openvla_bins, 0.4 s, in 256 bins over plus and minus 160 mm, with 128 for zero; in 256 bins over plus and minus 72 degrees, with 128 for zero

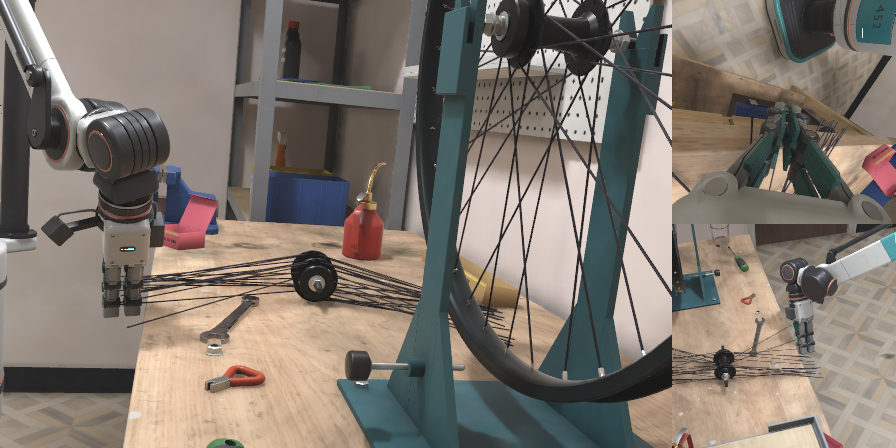R -292 104 967, -21 78 59, -30 -62 72, 5. Camera 275, 10 -98 -15

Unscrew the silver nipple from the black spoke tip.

128 128 128 111 131 124 0
